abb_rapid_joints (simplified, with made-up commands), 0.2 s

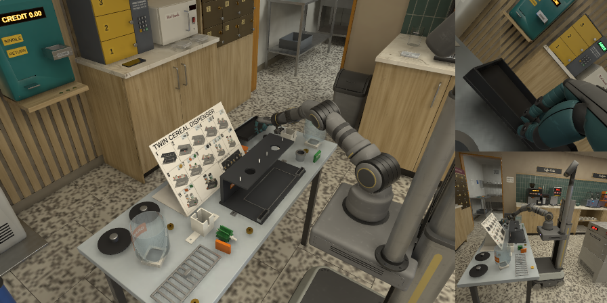R joints 21 64 -23 64 106 39 -107, 654 -278 58, 37 0 -93, 93 1 37, 0, tips 13 36 103, 18 44 106, 2 46 105. Torso joints 476. Base. Camera -25 901 887, 48 -66 -57, -81 -58 -1
MoveAbsJ [21.5,64.3,-22.7,64.3,105.8,39.0,-107.2], v10, fine, tool0;
g_MoveTo 0.0;
Set_thumb [12.7,35.9,103.5];
Set_index [17.8,44.4,105.6];
Set_middle [1.8,45.5,105.1];
Set_torso [476.3];
Set_base [0.0,0.0,0.0];

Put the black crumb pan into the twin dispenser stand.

MoveAbsJ [21.5,64.3,-22.6,64.4,106.0,39.0,-107.5], v10, fine, tool0;
Set_thumb [18.7,70.0,80.8];
Set_index [15.6,18.3,89.1];
Set_middle [4.8,31.5,97.1];
Set_base [0.0,-0.1,0.0];
